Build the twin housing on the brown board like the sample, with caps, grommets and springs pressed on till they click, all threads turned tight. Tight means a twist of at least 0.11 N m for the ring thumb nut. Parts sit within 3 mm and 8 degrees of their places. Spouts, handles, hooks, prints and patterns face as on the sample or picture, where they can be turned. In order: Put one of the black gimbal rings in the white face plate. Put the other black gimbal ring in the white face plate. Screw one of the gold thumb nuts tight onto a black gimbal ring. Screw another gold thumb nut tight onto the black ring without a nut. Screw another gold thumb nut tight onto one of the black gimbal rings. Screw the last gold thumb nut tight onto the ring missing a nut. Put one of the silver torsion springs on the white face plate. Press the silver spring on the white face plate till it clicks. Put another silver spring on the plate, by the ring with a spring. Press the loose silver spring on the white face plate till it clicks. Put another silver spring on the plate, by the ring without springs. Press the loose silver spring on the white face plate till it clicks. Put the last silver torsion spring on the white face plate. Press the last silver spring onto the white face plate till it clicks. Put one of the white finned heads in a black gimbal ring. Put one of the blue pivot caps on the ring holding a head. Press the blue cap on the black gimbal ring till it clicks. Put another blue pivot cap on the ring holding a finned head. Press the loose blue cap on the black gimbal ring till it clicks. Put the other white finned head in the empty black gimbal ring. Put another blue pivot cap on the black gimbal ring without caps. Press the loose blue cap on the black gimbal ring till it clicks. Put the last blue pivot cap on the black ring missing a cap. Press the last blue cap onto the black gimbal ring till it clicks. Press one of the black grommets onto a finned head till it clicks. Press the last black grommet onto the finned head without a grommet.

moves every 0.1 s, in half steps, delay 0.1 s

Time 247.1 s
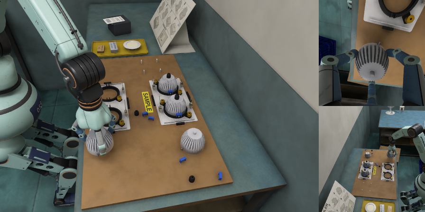C544 R459640364500600499600500492074t500456646i540522647m460522646e403522406

R498482619502484501500
R498486617502486501500
R499508599500488500500
R499532573500490500500
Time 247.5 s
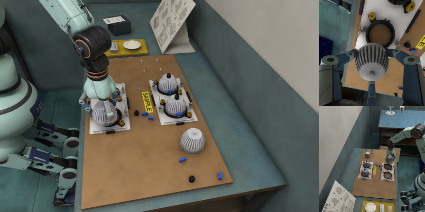C544 R458637387500600499600500502074t500456646i540522647m460523646e398518415

R501540540
R500534512503498499500
R500520500
hold
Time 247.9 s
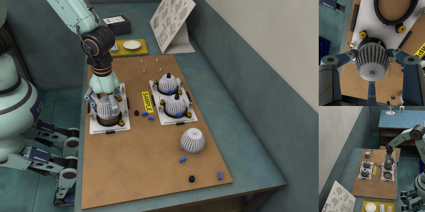C544 R458644397500600499600500507074t500456646i540522647m460523646e401519418

hold
hold
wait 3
R499504502i480491496
R497510501500502500500
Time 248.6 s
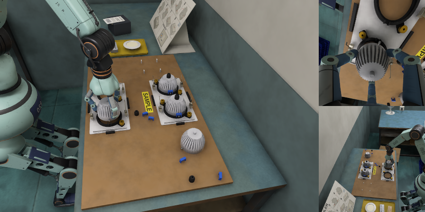C544 R458645397500600500600500507074t500456646i540522647m460523646e401520418

R498514499
R500514500
R500512500
R500508500
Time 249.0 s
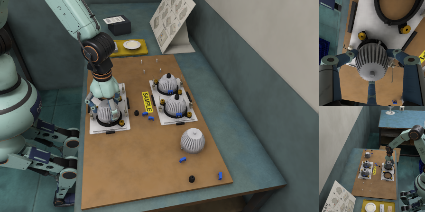C544 R458648397500600500600500506074t500456646i539523647m460523646e403521417

R500506500
R500506500
R500506500
R500506500
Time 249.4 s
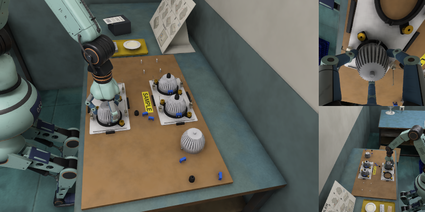C544 R458650397500600500600500506074t500456646i539523647m460523646e404522417

R500504500
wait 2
Rt500507499i490495498m510495498
Rt500499500i500500501m501500500
Rt500498500i502501500m498501500
Rt500498500
R500502500
hold
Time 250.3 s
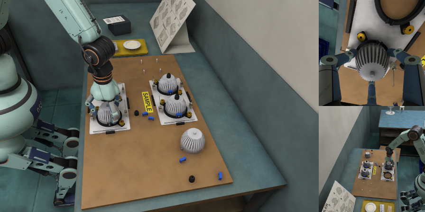C544 R458651397500600500600500506079t500453646i541524647m458524646e405522417

hold
hold
R500496500
R500490500
R500486500
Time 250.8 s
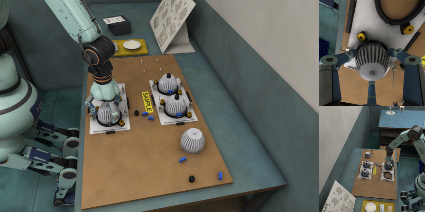C544 R458650397500600500600500506079t500453646i542524647m458524646e404522417

R500484500t500499500
R500486500
hold
hold
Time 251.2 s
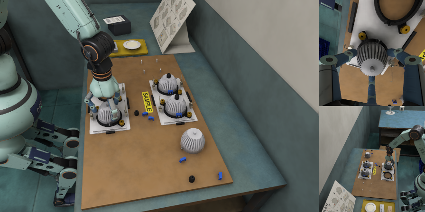C544 R458647397500600500600500506080t500453646i541524647m458524646e403521417

hold
R500492500t500512500i490494500m511494500
R500480500
R502462501t500512500i490494500m511494500
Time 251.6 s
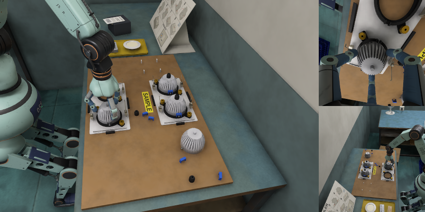C544 R458646397500600500600500506071t500458646i538522647m462522647e402520417

R506450502500506500500t500499500i499499500m501500500
R529454506500530500500t500506499i491495498m508496498
R554466512500556500500t500508498i490494497m509495497
R568488517500572500500t500511500i491495500m509495500
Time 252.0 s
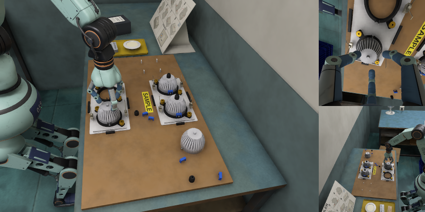C544 R464636398500600500599500484049t500467646i528516646m472516645e399519419

R572506517500578500500t500506499i492495498m508495498
R573514520500580500500t500523490i472484484m528484485
R574516518500580500500t500503501i498499501m502499501
R572524517500578500500m497502504
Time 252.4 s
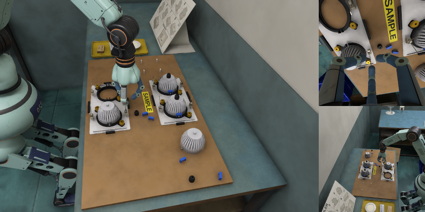C544 R480638402499600500572500430007t500485641i508505638m491505638e410526419

R565534517498572499500t500504500i495497500m505497500
R544544513499550497500t500496502i506504503m494503503
R520548506501522498500
R506538502501508498500
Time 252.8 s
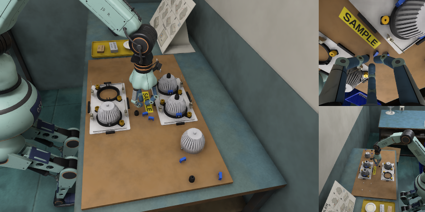C544 R490645405499600500542500409017t500481644i513508644m486508644e419533419

R501524498i505503502m495503502
R500512500
hold
hold
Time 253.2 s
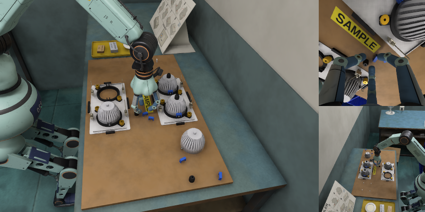C544 R490650405500600500540500408032t500476647i521512647m479512647e421536418

hold
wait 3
R500508500
R499516502
R501520503
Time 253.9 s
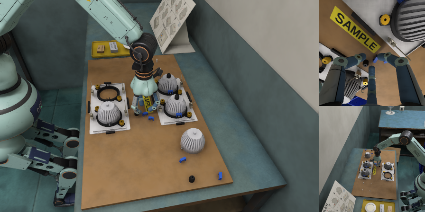C544 R490652405500600500540500409032t500476647i521512647m479512647e422537418

R500518500
hold
R500502500
hold
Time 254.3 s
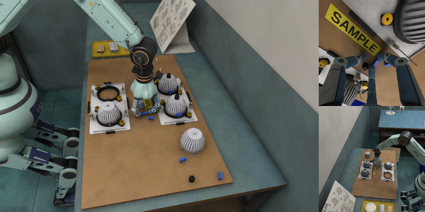C544 R490654405500600500540500409032t500476647i521512647m479512647e423538418

hold
Rt500505500i496497500m505498500
hold
Rt500505500i496497500m505497500
Rt500502499i497498499m503498499
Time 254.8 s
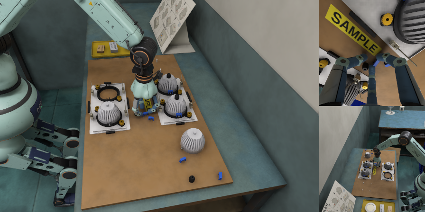C544 R490654405500600500540500409025t500480647i518510647m482511647e423538418

hold
hold
hold
hold
hold
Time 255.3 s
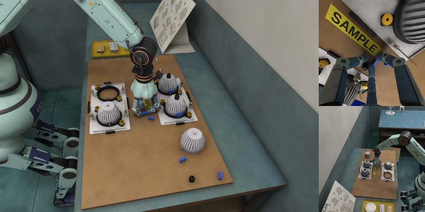C544 R490654405500600500540500409023t500481646i517509646m483509647e423538418

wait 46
R500498500
R500492500
R500480500
R498466499
R492440502500502500500
